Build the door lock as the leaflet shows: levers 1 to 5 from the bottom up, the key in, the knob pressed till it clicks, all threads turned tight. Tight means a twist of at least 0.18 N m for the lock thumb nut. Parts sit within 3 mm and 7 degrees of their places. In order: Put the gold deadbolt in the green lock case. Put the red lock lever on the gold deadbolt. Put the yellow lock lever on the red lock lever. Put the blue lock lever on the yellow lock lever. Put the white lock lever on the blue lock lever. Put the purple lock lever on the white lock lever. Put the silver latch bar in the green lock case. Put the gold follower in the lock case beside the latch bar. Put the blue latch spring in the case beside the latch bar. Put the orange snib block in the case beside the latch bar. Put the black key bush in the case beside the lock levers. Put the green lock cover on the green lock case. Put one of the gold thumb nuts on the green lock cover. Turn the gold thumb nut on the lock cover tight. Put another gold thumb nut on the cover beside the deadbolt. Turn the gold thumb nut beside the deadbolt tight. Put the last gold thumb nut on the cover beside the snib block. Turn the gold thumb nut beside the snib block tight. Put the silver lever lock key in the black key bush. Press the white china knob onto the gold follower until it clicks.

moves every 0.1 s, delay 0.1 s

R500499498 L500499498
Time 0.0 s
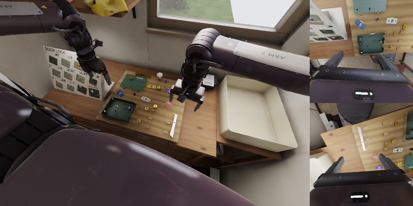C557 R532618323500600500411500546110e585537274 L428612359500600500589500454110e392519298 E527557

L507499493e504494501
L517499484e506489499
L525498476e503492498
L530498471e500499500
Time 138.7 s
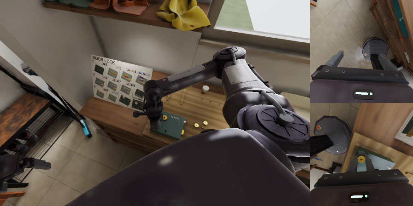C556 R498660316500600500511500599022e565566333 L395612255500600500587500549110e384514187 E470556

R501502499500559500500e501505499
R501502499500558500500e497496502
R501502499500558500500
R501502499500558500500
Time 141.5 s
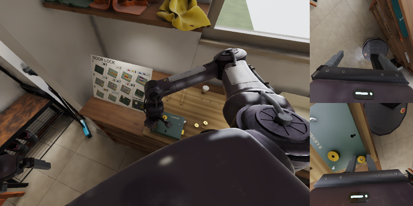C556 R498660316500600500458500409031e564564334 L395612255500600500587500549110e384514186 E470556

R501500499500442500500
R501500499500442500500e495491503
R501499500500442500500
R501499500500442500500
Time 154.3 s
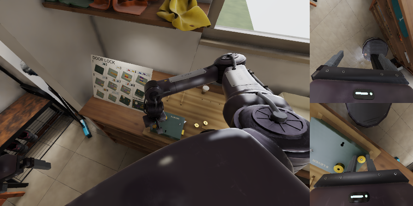C556 R498660316500600500406500465032e566569332 L395612255500600500587500549110e384514186 E470556

R501500499500497500500
R500500499500484500500
R500499500500468500500
R501499500500455500500e499493503
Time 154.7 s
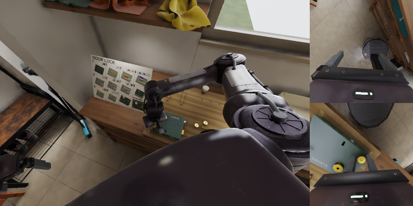C556 R498661316501600500414500449032e566569332 L395612255500600500587500549110e384514186 E470556

R501500499500448501500
R501500499500446500500
R501499500500445500500e496492503
R501499500500444500500
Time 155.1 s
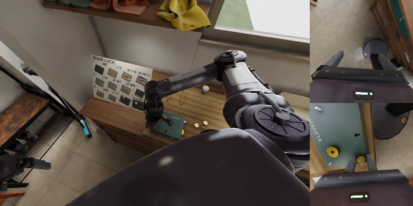C556 R498661316500600500475500403032e565566333 L395612255500600500587500549110e384514186 E470556

R501499499500445500500
R501500499500445500500
R501500499500445500500e496492503
R501499500500444500500
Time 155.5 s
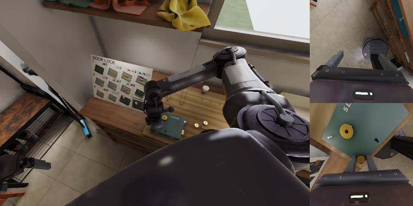C556 R498661316501600500556499417032e563563334 L395612255500600500587500549110e384514186 E470556

R500499500500444500500
R500500499500444501500e496492502
R501500499500446501500
R501499499500452500500
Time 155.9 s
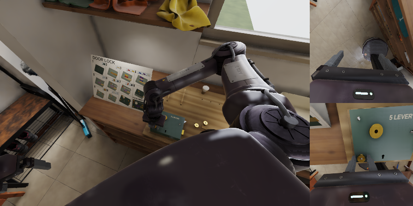C556 R498660316500600500599500488032e562559335 L395612255500600500587500549110e384514186 E470556

R501499500500461500480
R501499500500478500500
R501499500500493500500
hold
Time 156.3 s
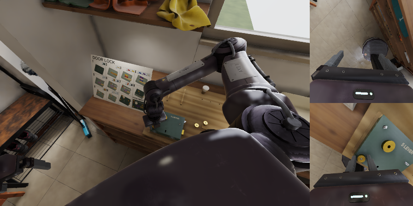C556 R498660316500600500594500535032e561558335 L395612255500600500587500549110e384514186 E470556

R501500499
hold
R501500499500503500500
R501500499500517500500
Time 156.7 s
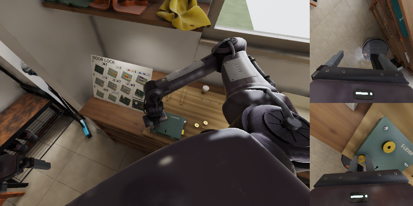C556 R498660316500600500594500534022e561558335 L395612255500600500587500549110e384514186 E470556

R501500499500533500500e500504499
R501500499500545500500
R501500499500552500500
R501500499500555500500e502505499
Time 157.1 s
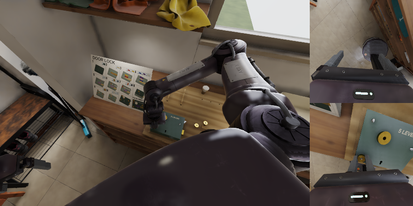C556 R498660316500600500598500481022e563561335 L395612254500600500587500549110e384514186 E470556

R502500499500556500500
R502500499500556500500
R502500499500556500500
R502500499500556500500
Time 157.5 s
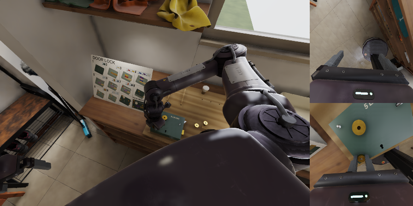C556 R498661316500600500550500413022e565564334 L395612254500600500587500549110e384514186 E470556

R502500499500555500500e500504499
R502500499500549500500
R502500498500540500500
R502500498500524500500
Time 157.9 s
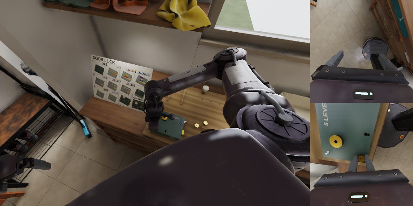C556 R498660316500600500475500403022e565566333 L395612254500600500587500549110e384514186 E470556

hold
hold
hold
R502500498500501500510
R502500498500501499509
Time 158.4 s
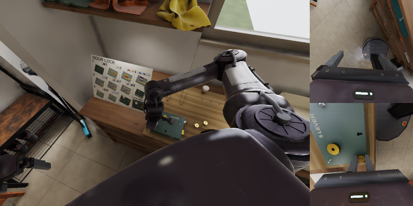C556 R498660316500600500462500407022e566567333 L395612254500600500587500549110e384514186 E470556

hold
hold
hold
hold
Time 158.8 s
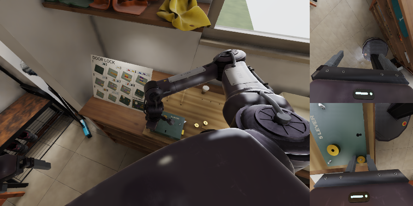C556 R498661316501600500461500408031e565567333 L395612255500600500587500549110e384514186 E470556

R500495500
R500487500e499486504
R507483500500493501505e505480502
R519485501500482500500
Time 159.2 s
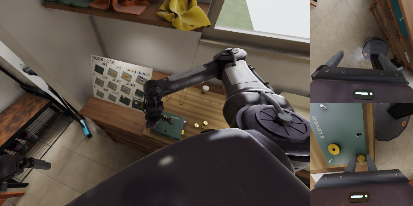C556 R498657316500600500463500407031e566562334 L395612255500600500587500549110e384514186 E470556

R528490501500472500500
R531495502499466500500
R531499502500464500500
R530500502500463500500
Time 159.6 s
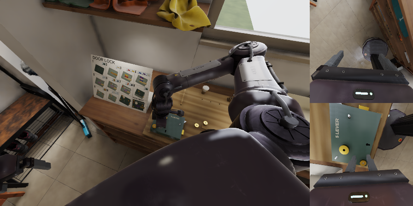C556 R510653317500600500506500400036e579558329 L395612255500600500587500549110e384514186 E470556

R528500502500462500500
R526499502500463500500
R526499501500463500500e522492484
R525500501500462500500
